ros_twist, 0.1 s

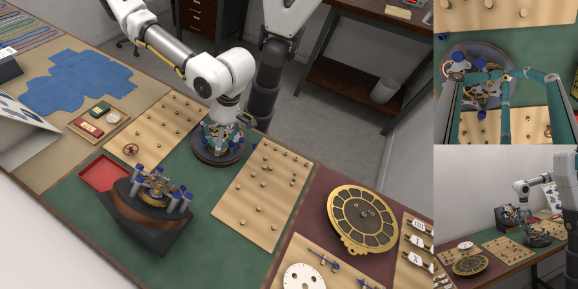R 411 -6 942, 3 -3 -100, 80 -60 4, 14, tips 0 -12 198, 12 7 199, -12 7 199. Camera 827 175 1547, -56 -25 -79, -50 86 8

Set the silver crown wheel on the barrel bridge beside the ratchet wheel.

twist: {linear: {x: 0.000, y: 0.001, z: -0.012}, angular: {x: 0.00, y: 0.00, z: 0.00}}
gripper: {position: 0.000}
thumb: {thumb_x: 0.000, thumb_y: 0.000, thumb_z: 0.000}
index: {index_x: 0.000, index_y: 0.000, index_z: 0.000}
middle: {middle_x: 0.000, middle_y: 0.000, middle_z: 0.000}
